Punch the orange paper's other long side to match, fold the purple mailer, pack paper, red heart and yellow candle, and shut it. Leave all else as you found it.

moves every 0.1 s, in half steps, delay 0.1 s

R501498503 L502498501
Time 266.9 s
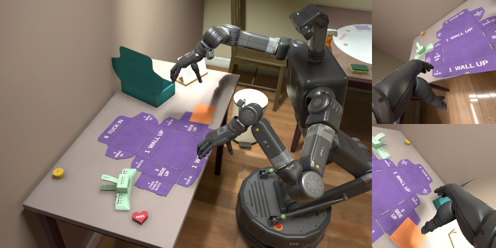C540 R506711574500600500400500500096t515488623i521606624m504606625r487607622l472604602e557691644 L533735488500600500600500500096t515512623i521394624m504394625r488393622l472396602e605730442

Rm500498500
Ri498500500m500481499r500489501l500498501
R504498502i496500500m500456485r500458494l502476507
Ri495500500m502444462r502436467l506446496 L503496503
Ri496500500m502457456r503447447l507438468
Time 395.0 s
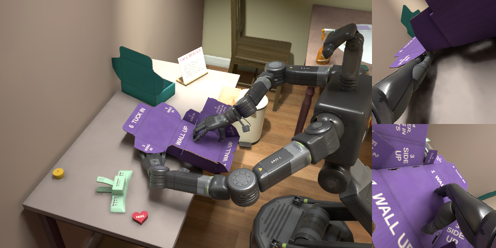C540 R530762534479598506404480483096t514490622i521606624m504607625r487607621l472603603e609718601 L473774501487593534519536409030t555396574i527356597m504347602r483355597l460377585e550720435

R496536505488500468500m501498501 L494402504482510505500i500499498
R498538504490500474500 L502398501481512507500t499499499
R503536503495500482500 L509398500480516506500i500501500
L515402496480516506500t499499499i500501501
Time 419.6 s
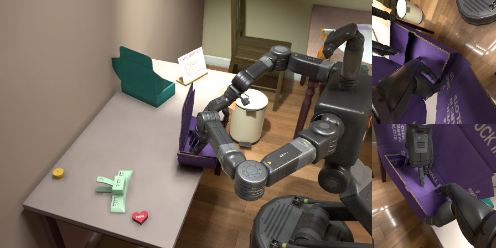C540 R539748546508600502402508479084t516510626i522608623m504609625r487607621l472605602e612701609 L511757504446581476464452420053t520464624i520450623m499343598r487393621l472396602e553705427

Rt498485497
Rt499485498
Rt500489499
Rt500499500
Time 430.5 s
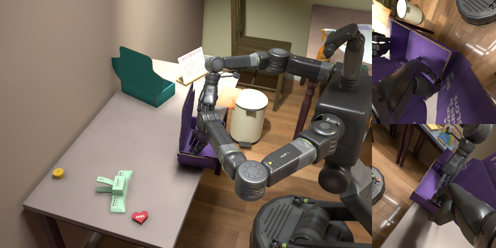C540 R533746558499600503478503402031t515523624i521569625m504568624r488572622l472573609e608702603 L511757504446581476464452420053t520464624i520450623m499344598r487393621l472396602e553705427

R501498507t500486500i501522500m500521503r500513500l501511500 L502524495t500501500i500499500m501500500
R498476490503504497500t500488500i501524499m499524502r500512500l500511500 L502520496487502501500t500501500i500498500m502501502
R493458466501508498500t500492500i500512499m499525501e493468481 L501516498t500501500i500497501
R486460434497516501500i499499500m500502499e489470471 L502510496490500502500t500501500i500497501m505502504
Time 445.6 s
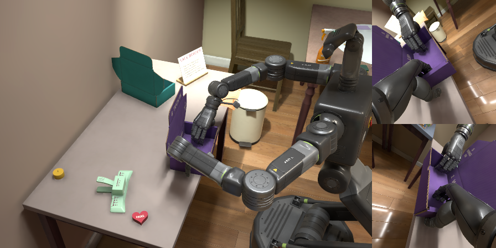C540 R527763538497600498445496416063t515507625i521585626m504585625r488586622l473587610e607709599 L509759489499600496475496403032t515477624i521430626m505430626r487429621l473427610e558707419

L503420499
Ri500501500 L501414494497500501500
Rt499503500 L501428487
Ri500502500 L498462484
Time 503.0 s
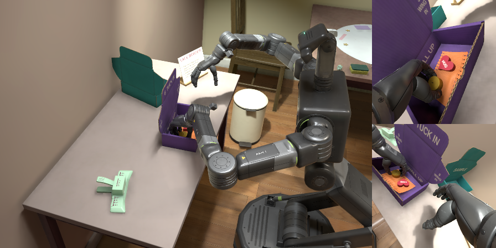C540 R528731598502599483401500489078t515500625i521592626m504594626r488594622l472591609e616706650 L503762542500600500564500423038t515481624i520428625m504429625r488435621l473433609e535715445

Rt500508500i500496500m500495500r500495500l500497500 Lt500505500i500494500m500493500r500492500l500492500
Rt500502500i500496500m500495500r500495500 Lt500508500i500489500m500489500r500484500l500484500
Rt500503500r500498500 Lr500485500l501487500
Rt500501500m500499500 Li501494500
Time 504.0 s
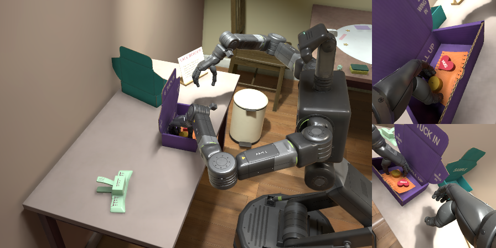C540 R528731598502599483401500489057t515511625i521583625m504583625r488584622l472586609e616706650 L503762542500600500564500423059t515490624i521417625m504417625r488417621l472414610e535715445

L501494498
R498494499497502501500 L503476497
R491492500493504501500 L503452497
R483488503487506501500 L506418496
R478484505482508501500 L507398494
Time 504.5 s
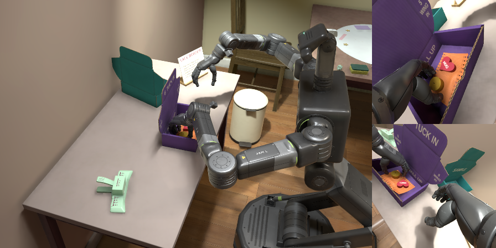C540 R527730598501598480400499490058t515510625i521583625m504584625r488584622l472586609e616706649 L503757542500600500564500423059t515490624i521417625m504417625r488417621l472414610e534712445

R475480506477512503500 L506388483504496495500e498446484
R473480507477512503500 L504402467510490492500
R473482507477512503500 L498430446517482486500
R471482506477512503500 L494454431523476482500
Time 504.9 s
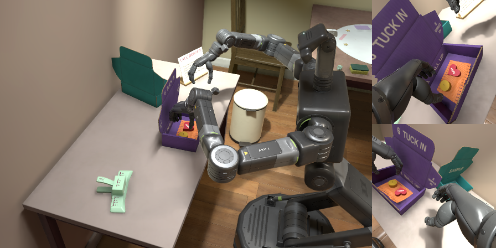C540 R522727600498594466400497497058t515510625i521583625m504584625r488584622l472586609e615707649 L504738538503600504567501426059t515490624i521417625m504417625r488417621l472414610e535704440

R472482505477512503500 L491470423525474478500
R472482505477512503500 L493472424525474478500
R473482505477512503500 L494472427525474478500
R473482507477512503500 L494472427527474479500
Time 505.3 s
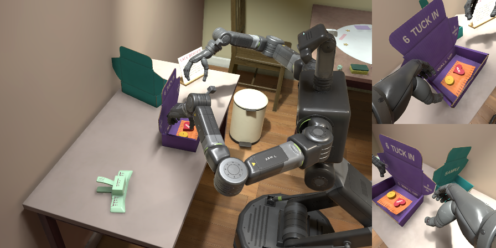C540 R516724600494588453400496506058t515510625i521583625m504584625r488584622l472586609e613709648 L503732525514597522579503438059t515490624i521417625m504417625r488417621l472414610e541706425

R473482507477512503500 L489472427527474479500e541502433
R473482507477512503500 L483470435526474481500
R473482507478512501500 L469470447528476482500
R473482507477512503500 L456470462530478483500
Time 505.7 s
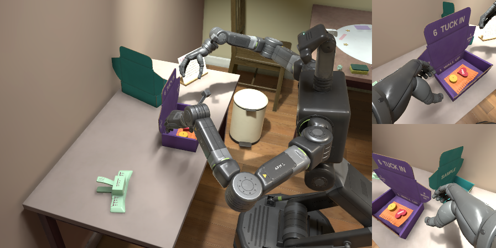C540 R510721601489579440401497514058t515510625i521583625m504584625r488584622l472586609e611710647 L501726513520589541588502453059t515490624i521417625m504417625r488417621l472414610e549707413

R473484507477510503500 L437470480533482484500
R474484508477512503500e491500496 L424468494533482484500
R475484506478512501500e489500495 L415468503534484487500
R478484505479510502500 L419468505534484489500
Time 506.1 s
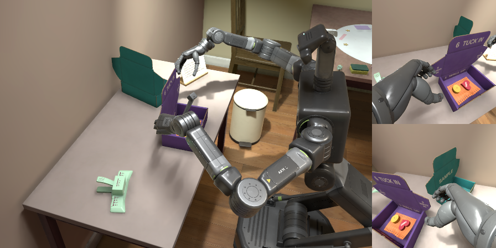C540 R504717602483569430402498522058t515510625i521583625m504584625r488584622l472586609e609711647 L488720510523575562594500465059t515490624i521417625m504417625r488417621l472414610e548709415

R483488503484508502500 L435476503526486490500
R488490503488506501500 L455480502519490493500
L478490501511494496500
hold
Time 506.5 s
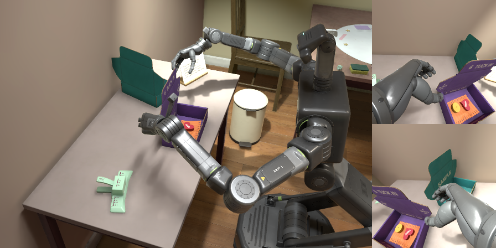C540 R501715603479562424404501527058t515510625i521583625m504584625r488584622l472586609e608712646 L476715511522562575596500473059t515490624i521417625m504417625r488417621l472414610e546711419

hold
hold
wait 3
L501498498
hold
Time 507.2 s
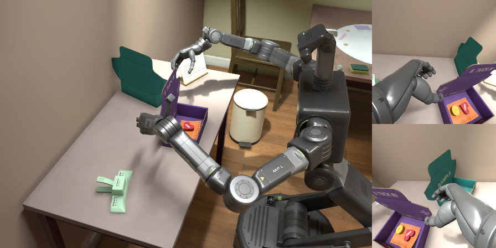C540 R501715603479562424404501527058t515510625i521583625m504584625r488584622l472586609e608712646 L476715511521561576596500473059t515490624i521417625m504417625r488417621l472414610e546712419

hold
hold
R500500496t500502500i500497500m500497500r500497500l500496500 L505502504t500496500i500503500m500503500r500503500l500502500
R500504491t500503500i500495500m500495500r500495500l500494500 L506506511t500495500i500505500m500505500r500505500l500504500
R498510484m500495500r500495500 L507512519t500495500r500505500
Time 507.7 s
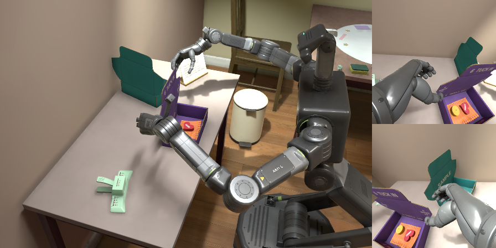C540 R500716602479562424404500527054t515512625i521581625m504581625r488582622l472582609e608712646 L476716512521562576596500473054t515488624i521419625m504419625r488419621l472416610e546712419

R498514481t500504500i500495500m500495500r500495500l500495500 L508516521t500495500i500505500m500505500r500505500l500503500
R497514479t500504500i500495500m500495500r500495500l500495500 L510518522t500496500i500505500m500505500r500505500l500503500
R497514479i500495500m500495500r500495500l500494500 L510518522t500496500i500505500m500505500r500505500l500503500
R497512479t500504500i500495500m500495500r500495500l500495500 L509516524t500496500i500505500m500505500r500505500l500503500
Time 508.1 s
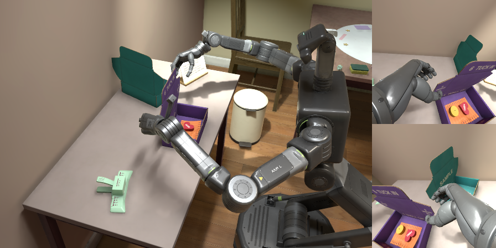C540 R500719599479562424404500527044t515516625i521574625m504575625r488576622l472576609e607714645 L477720516521562576596500473043t515483624i521425625m504425625r488425622l472420610e545713420

R497514479t500505500i500495500m500495500r500495500l500495500 L509516524t500496500i500505500m500505500r500505500l500503500
R497514479t500505500i500495500m500495500r500495500l500495500 L508516521t500496500i500505500m500505500r500505500l500504500
R497514479t500506500i500495500m500495500r500495500l500495500 L508512517t500496500i500505500m500505500r500505500
R497512483t500506500i500495500m500495500r500495500l500495500 Lt500496500i500505500m500505500r500505500l500504500
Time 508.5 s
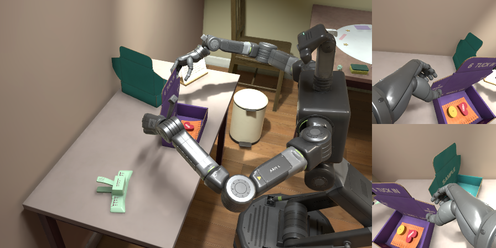C540 R499722595479562424404500527033t515521625i521568625m504569625r488570622l472570609e606715644 L478723520521562576596500473032t515478624i521431625m504431625r488431622l472424610e544715422

R498508486t500506500i500495500m500495500r500495500l500495500 L503500503t500495500i500505500m500505500r500505500l500504500
R500504491t500506500i500494500m500495500r500495500l500495500 Lt500495500i500505500m500505500r500505500l500504500e499494502
Rt500506500i500494500m500495500r500495500l500495500 Lt500495500i500505500m500505500r500505500l500505500
Rt499506500i500494500m500495500r500494500l501495500 Lt500495500i500505500m500505500r500505500l500505500
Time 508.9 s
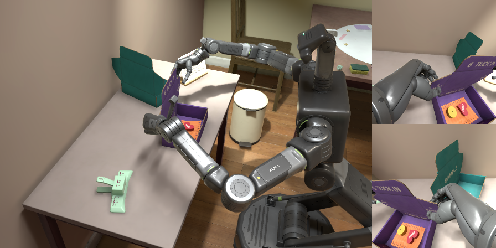C540 R498723593479562424404501527019t516528625i521562626m504563625r488564622l472564609e605715644 L478723521521561576596500473021t515473625i521437626m504437625r488437622l472429610e544714422

Rt499506500i500494500m500495500r500494500l501495500 L503498499t500495500i500506500m500505500r500505500l501506500
Rt500507500i500494500m500495500r500494500l500495500 Lt500495500i500506500m500505500r500505500l501506500
Rt500507500i500494500m500495500r500494500l500495500 Lt499495500i500506500m500505500r500505500l500506500
Rt500507500i500493500m500494500r500494500l500495500 Lt499495500i500506500m500505500r500505500l500506500
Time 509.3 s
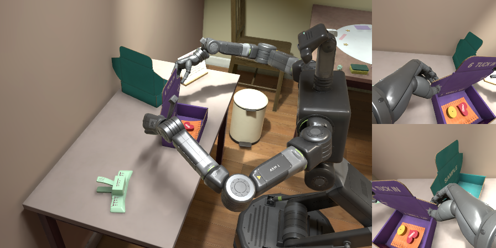C540 R498723593479562424404501527005t515536625i521555626m504557626r488556622l472558609e605715644 L478723521521562576596500473008t515467625i521444626m504443625r488443622l473436610e544714422

Rt500507499m500494499r500495500l500495500 Lt500495500i500506500m500505500r500505500l500506500
Rt500504499i500497499m500499500r500495500l500495500 Lt500495500m500505500r500504500l500506500
R503498499500502500500t501509497i500496498m500500499r500495499l500495500 Lr500503500l500506500
R507498499500510500500t501514495i499494497m500499499r500497499 L507498499500492500500t501495498i499504498m500500499r500506500l500509500
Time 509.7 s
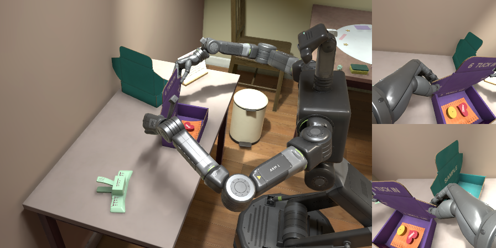C540 R498723593479562424404501527000t515538625i521552626m504554625r487552623l472552609e605715644 L478723521521562576596500473001t515464625i521448626m504448626r488448622l472444610e544714422

R513498495500520500500t502516494i499493497m500498498r500497498 L513498499500480500500t501490496i499507497m500501498
R519498491500528500500 L521498498500470500500t501486495i499508497m500502498
R522498490500536500500t501514495i500492497r501496498 L525498498500464500500r500503499
R524498487500538500500 L527500499500462500500i499508497
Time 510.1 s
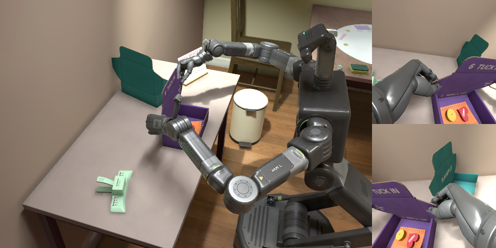C540 R500723592467562429409500542000t515539625i521553626m504554624r487553622l472550609e609714646 L480723520508562578599500490000t515462624i521449626m504449624r487451623l472451610e547712418

R523498484500540500500 L528500502500460500500r501504498
R520500480500540500500 L527500503500460500500
R519500478498542499500e484504493 L527500508501458498500
R516500474498542499500 L527500512501460498500e485506524
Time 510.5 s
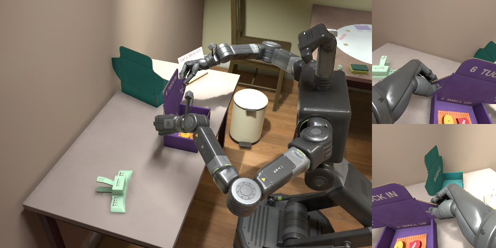C540 R503723590449562440424500565000t515540625i522552626m504554624r487553622l472550609e610714646 L484723520487562577599501516000t515462624i520449626m504449624r487451622l472451610e547713417

R516500470498540499500 L528500515501460498500e478506534
R513500466500540500500 L530500520500460500500e473506545
R511500461500540500500 L530500525500460500500e466510559
R507500455500540500500 L530500531500460500500e462508573
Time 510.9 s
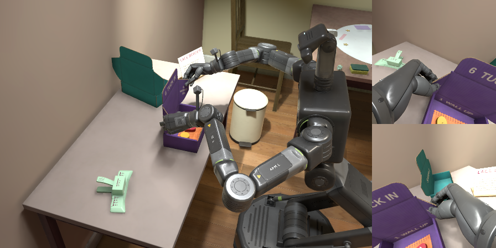C540 R506723586435562456444499583000t515540624i522554626m504554624r487551622l472550609e603716642 L488723522467562571591501542000t515462624i520447626m504449624r488453622l472451610e543714424

R507502451498538499500 L532502536501462498500e462508584
R514508449498530499500r500499500 L539508535501468498500e468508580
R524516452500522500500 L546518530501478498500t499489496e478512563
R538528460501510498500 L554530516498490499500e491518533
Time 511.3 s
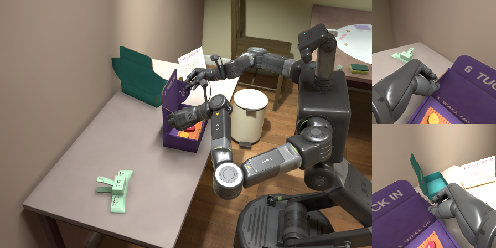C540 R508724580426561472464499593000t516541624i522558627m504554624r488549621l472550609e591717634 L493724526451561562579501562001t517462624i520443627m504448625r488455621l472451610e537715437

R545540468t499511496m500499500r500499500 L557542504499498497500e500524509
R546552477 L554554496e508528493
R543560482 L547562493
R533562486 L536562494
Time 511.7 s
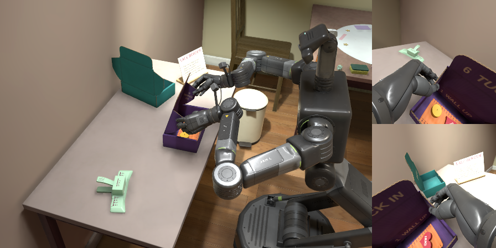C540 R517730577424560474467499594002t514540624i523559627m504555625r488548621l472550609e593721634 L503730524448559561577501564003t513463624i521442627m504447625r488455621l472451610e538720436

R522556490499496493500 L524556496
R510540493t503512496i497485495m500497499 L513538499
R503524497
Rt504515496m500499500 Lt504487496i499514495
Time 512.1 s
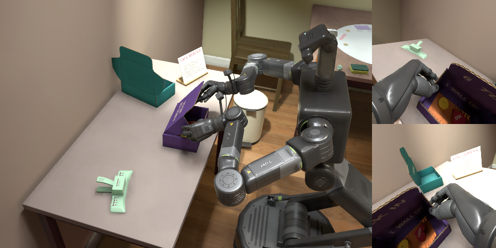C540 R520736576424560474467499594003t514538625i522558627m504554625r488548621l472550609e595725635 L506736523448559562577501564004t512464624i521443627m504447625r488455621l472451610e540723435

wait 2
Rt502508498i499493498 Lt504487497i499513496m500501500
Rt500500499i500499500 Lt504488497i499512496
Rt500499500i500501500m500501500r500501500l500501500 Lt504489497
Rt500498500i500501500m500502500r500502500l500502500 Lt504490497r500499500
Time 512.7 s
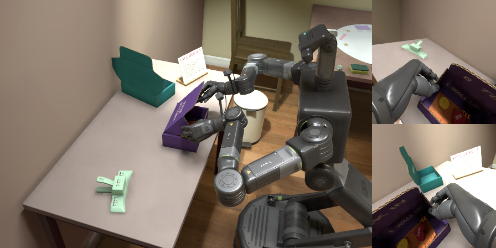C540 R520736576425560473466499594006t514536625i522559628m504554625r488548621l472550609e595725635 L506736523449560562577501564004t513465625i522443627m504448625r488455621l472451610e540723434

Rt500498500i500502500m500503500r500503500l500503500 L502508505i498512496
Rt500498500i500502500m500503500r500504500l500504500
Rt500493499i499509499m500508500r500514501l500510500 Lt504491498m500501499
Rt501489499i499511497m500513500r500518501l500519500 Lr500499500
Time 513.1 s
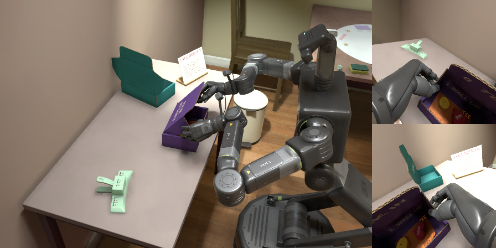C540 R520737576426561473465500594013t514533625i521563627m504558625r488554621l472555609e595725635 L505737523449560562577501563004t514465625i522444627m504448625r488454621l472451610e540723435

Rt501485499i499518497m500513500r500520500l500522500
Rt501483500i500516498m500515500r500519500l500518500
Rt501486500i500511500m500515500r500512500l500516500
R503498499r500510500
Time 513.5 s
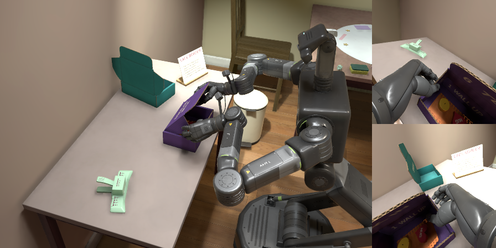C540 R520738576426562472465500594049t515515625i521582625m504576625r488578622l472579610e595725635 L506737524450560562578500563002t516464625i521445627m504449624r488453621l472451610e540723435

Rl501506500
Rt500499500
hold
hold
hold
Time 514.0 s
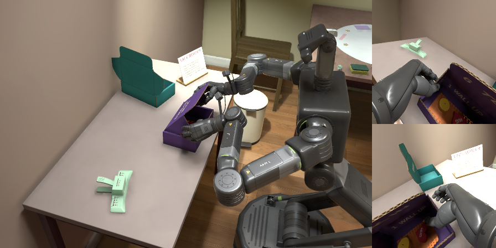C540 R520738576426562472465500594056t515511624i521583625m504582625r488583622l473585610e595725635 L506737524450561562578500563002t515464625i521445627m504449624r488452621l472451610e540723435

Lt501493498r500499500
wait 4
R505492502
R513480506
R522466514500498500500e514476517
R530456520501494498500
R531456529505486494500
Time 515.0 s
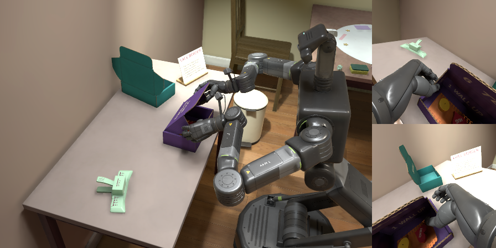C540 R522734578427562472464500593056t515511624i521583625m504582625r488583622l473585610e597722638 L506737524450561562578500563002t515464625i521445627m504449624r488452621l472451610e540723435

R523468532509476489500
R519480535512468483500
R522486534513462482500
R530486531513462482500
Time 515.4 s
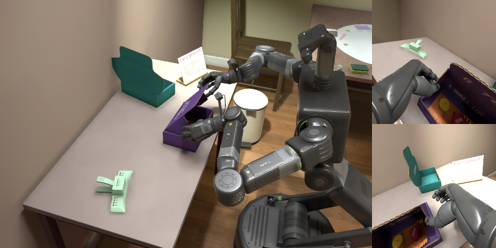C540 R527729584437569465450498586057t515511624i521583625m504582625r488583622l473585610e609715646 L506737524450561562578500563002t515464625i521445627m504449624r488452621l472451610e540723435

R536486527512462483500
R536484523512462483500
R530480516514462484500
R511468505516462485500e522468510
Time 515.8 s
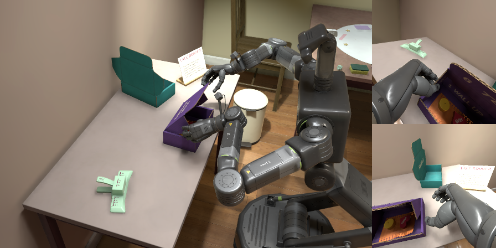C540 R534727588455579457430499571057t515511624i521583625m504582625r488583622l473585610e622710651 L506737524450561562578500563002t515464625i521445627m504449624r488452621l472451610e540723435

R488458492517462488500
R466448482516462490500
R453444477518462490500
R445440475518462490500
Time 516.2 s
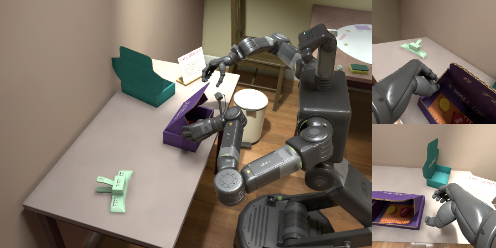C540 R532719587473586457414499551057t515511624i521583625m504582625r488583622l473585610e616704649 L506737524450561562578500563002t515464625i521445627m504449624r488452621l472451610e540723435

R442438474519462491500
R440438468519462493500
R438442457519462493500
R437454436516470494500
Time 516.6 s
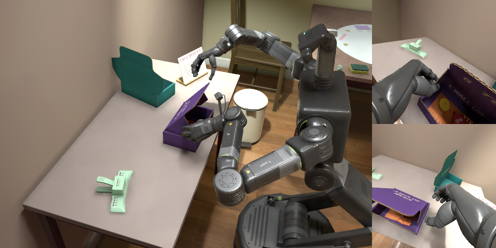C540 R521708582488592463404499528057t515511624i521583625m504582625r488583622l473585610e600698642 L506737524450561562578500563002t515464625i521446627m504449624r488452621l472451610e540723435

R440476409512482497500e409464430
R445494389509492500500e414468424
R449502380509498500500
R451502381506500501500
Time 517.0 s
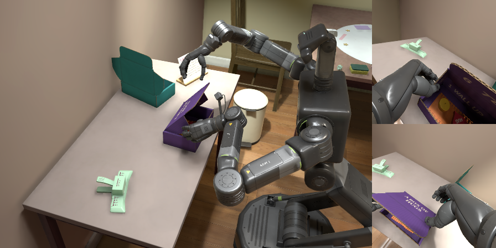C540 R510704565495595469401500516057t515511624i521583625m504582625r488583622l473585610e583692628 L506737524450561562578500563002t515464625i521446627m504449624r488452621l472451610e540723435

R450504378506500501500
R455504385506500501500
R465510392e449480409
R484514418504500500500
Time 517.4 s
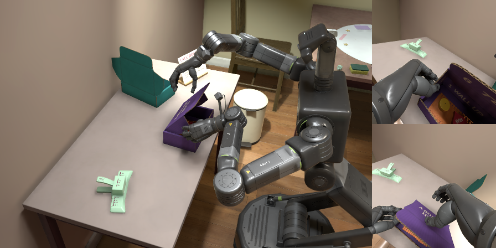C540 R501706543496596473401501516057t515511624i521583625m504582625r488583622l473585610e571688609 L506737524450561562578500563002t516464625i521446627m504449624r488452621l472451610e540723435

R508518453
R519516482 Lt500493498r500499500
R517510497
R508502501
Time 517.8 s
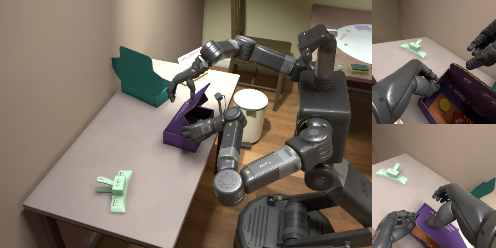C540 R501709534496597475401500516057t515511624i521583625m504582625r488583622l473585610e569688606 L506737524450561562578500563001t515464625i521446627m504449624r488452621l472451610e540723435

hold
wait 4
R503496503
hold
hold
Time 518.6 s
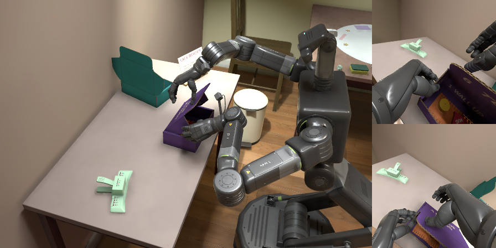C540 R502709534496597475401500516057t515511624i521583625m504582625r488583622l473585610e569688606 L506737524450561562578500563002t515464625i521446627m504449624r488451621l472451610e540723435

hold
Li499509497r500499500
Lt500502501i500496501m500495502r500498501
Lt497524503i502468501m499476504r499490503l498495501
Lt502553495i502441492m499445498r497457502l491476502
Lt500561485i499432480m500436488r498437493l491448494
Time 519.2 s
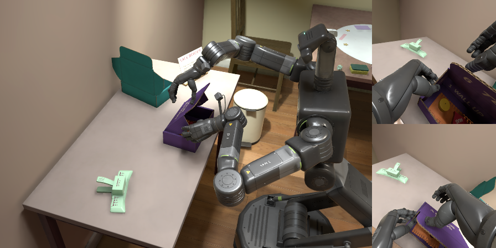C540 R502709534496597475401500516056t515511624i521583625m504582625r488583622l473585610e569688606 L506738524451561562578500562028t514475627i522430629m503436627r487445623l471448610e540723435

Lt500546483i498456482m501447483r499435483l497435478
Lt498528483m501472486r502460483l504453478
Lt500513490i500492493l506475481
Li500495496m500494495r502491494l504490489
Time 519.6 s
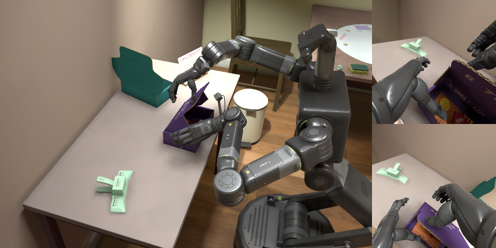C540 R502709534496597475401500516056t515512624i521583625m504582625r488583622l473585610e569688606 L506738524451561562578500562096t513532610i521375611m504374612r486376609l467383593e540723435

Ll502494493
L500498500500502500500t500497503i500502503m500503503r500502502l503503503
Rt499499500 L495502498504508502500t500491508i500509508m500510509r500510508l503509509
L488508497509514504500t500488509i500513510m500512509r500513510l502510510
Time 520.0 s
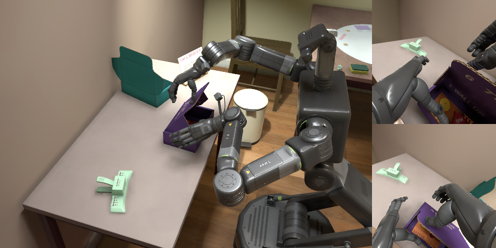C540 R502709534496597475401500516056t515512624i521583625m504582625r488583622l473585610e569688606 L505738524451561562579500562096t515535608i521371609m504372611r488372607l470378587e540723433

L480514495515522507500t500489508r500510508l501504503
L475518493519528506500t500492505i500507505m500506504r500505504l500503503
L469520490521532507500t500498502i500502500m500501500
Rt500499500 L468520492521532507500t500495502i500507503m500504501r500501500
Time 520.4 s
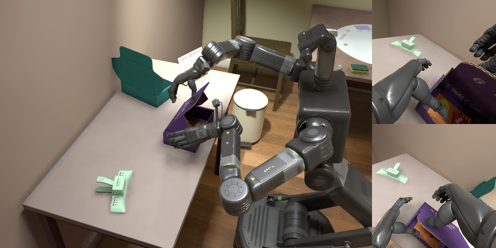C540 R502709534496597475401500516056t515512624i521583625m504582625r488583622l473585610e569688606 L501741523460553575587497549096t515522617i521384618m504383619r488383616l472386595e548725421

L470518498523530508500t500505497i500501501m500501501e537500448
L474518504525528507500t500501500
L476520509528528506500t500495502i500499500m500500501
L479520512529526504500t500482506i500507502m500504500
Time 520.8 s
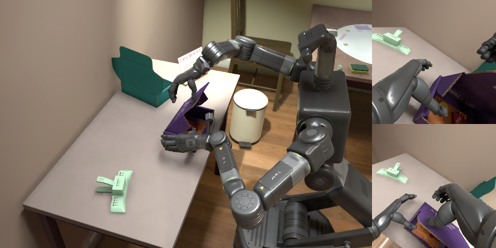C540 R502709534496597475401500516056t515512624i521583625m504582625r488583622l473585610e569688606 L496744523474539588595496530096t515523617i521385619m504385620r488384616l472387596e554726413

L479520512528524506500t500499500i500500499m500499500e524550500
L479520512524520504500i500498499m500499500e523562508
L482524510516512503500e518556513
Rt501498500 L487524505e511540514
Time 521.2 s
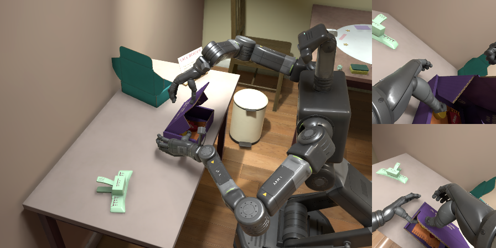C540 R502709534496597475401500516056t515512624i521583625m504582625r488583622l473585610e569689606 L492748526487523596599495515096t515519619i521386619m504385620r488384616l472387596e558735414

L492522503e508528512
L497520501e508524510
L499516502
Rt500498500 Lt493499500
